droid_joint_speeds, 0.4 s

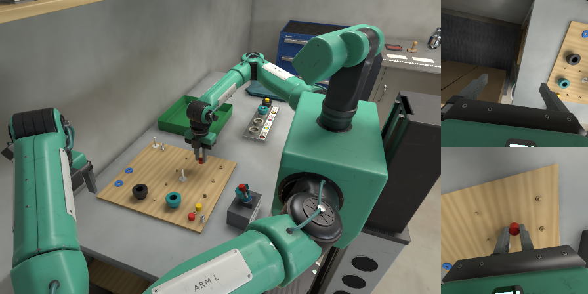R joints 94 42 -101 121 -92 81 -8, 475 -149 77, -1 0 -100, -100 6 1, 21. L joints 104 57 -84 100 -80 105 -136, 571 341 277, 1 0 -100, 0 -100 0, 110. Torso joints 546. Camera 118 619 767, 27 -75 -60, -94 -35 2

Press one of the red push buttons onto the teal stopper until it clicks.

[0.16, 0.57, 0.01, 0.24, 0.12, 0.12, -0.34, 0.91, 0.01, 0.00, 0.00, -0.01, 0.00, 0.01, 0.00, 0.00, -0.005]
